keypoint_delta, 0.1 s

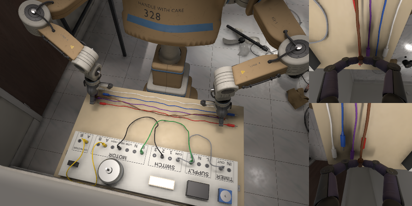R -331 840 463, -22 97 -4, -8 -6 -100, 7, tips 0 -12 129, 0 12 131. L 275 839 341, 20 97 -10, 19 6 98, 7, tips 0 13 129, 0 -11 131. Base. Camera 890, -3 89 45, 100 4 0

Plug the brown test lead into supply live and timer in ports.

R489480519553505465554502479t500518488i500471477 L519481515440504482442501496t500483487i500529477 B500500500
